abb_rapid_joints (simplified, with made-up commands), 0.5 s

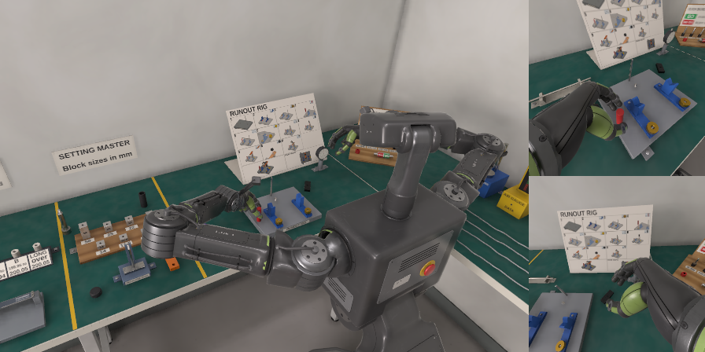R joints 109 75 -97 118 80 -48 79, 499 -230 202, 16 62 -77, 97 -26 0, 36, tips 15 21 124, 24 72 125, 7 73 125, -10 40 66, -21 39 59. L joints 107 56 -122 115 84 -21 59, 463 110 64, -16 -55 -82, -97 26 2, 33, tips 15 -23 125, 24 -71 125, 6 -70 125, -10 -41 63, -22 -40 57. Torso joints 366. Base. Camera -386 585 882, 71 -42 -57, -49 -87 2
T_ROB_R: MoveAbsJ [108.8,74.7,-97.4,118.2,79.9,-48.4,79.2], v10, fine, tool0;
T_ROB_R: g_MoveTo 36.3;
T_ROB_R: Set_thumb [14.7,21.1,124.2];
T_ROB_R: Set_index [23.6,72.2,125.3];
T_ROB_R: Set_middle [6.6,72.5,124.9];
T_ROB_R: Set_ring [-9.6,40.3,65.9];
T_ROB_R: Set_little [-21.0,39.2,59.3];
T_ROB_L: MoveAbsJ [106.8,56.2,-122.2,115.1,84.1,-21.4,58.5], v10, fine, tool0;
T_ROB_L: g_MoveTo 32.6;
T_ROB_L: Set_thumb [14.8,-23.0,124.7];
T_ROB_L: Set_index [23.7,-71.0,125.3];
T_ROB_L: Set_middle [6.0,-70.2,125.1];
T_ROB_L: Set_ring [-10.0,-40.9,63.1];
T_ROB_L: Set_little [-22.0,-40.2,56.6];
Set_torso [365.9];
Set_base [0.0,0.0,0.0];

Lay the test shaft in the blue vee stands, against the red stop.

T_ROB_R: MoveAbsJ [108.8,74.7,-97.4,118.3,79.9,-48.4,79.2], v10, fine, tool0;
T_ROB_R: Set_thumb [14.8,20.9,124.3];
T_ROB_R: Set_middle [6.7,72.4,125.0];
T_ROB_R: Set_ring [-9.7,40.7,65.5];
T_ROB_R: Set_little [-21.2,39.3,58.9];
T_ROB_L: MoveAbsJ [109.3,57.8,-120.5,115.0,91.2,-24.6,52.8], v20, fine, tool0;
T_ROB_L: Set_thumb [14.8,-22.6,124.6];
T_ROB_L: Set_index [23.9,-70.2,125.4];
T_ROB_L: Set_middle [6.0,-70.3,125.1];
T_ROB_L: Set_ring [-10.0,-40.5,65.8];
T_ROB_L: Set_little [-21.1,-39.3,59.3];
